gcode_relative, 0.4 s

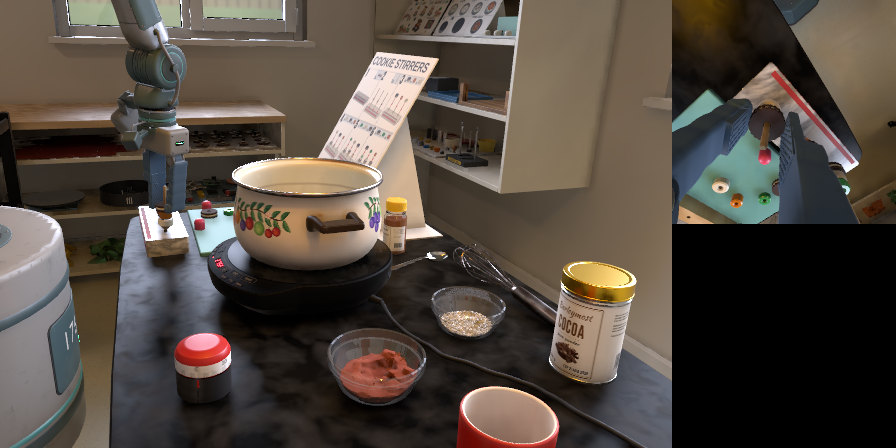R 288 361 88, -5 8 -100, -58 81 9, 34. Base. Camera 284 -710 397, 29 90 -32, 95 -30 2

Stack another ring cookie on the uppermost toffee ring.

G91 G1 X-0.1 Y0.3 Z0.2 A0.0 B0.0 C0.0 S48.5
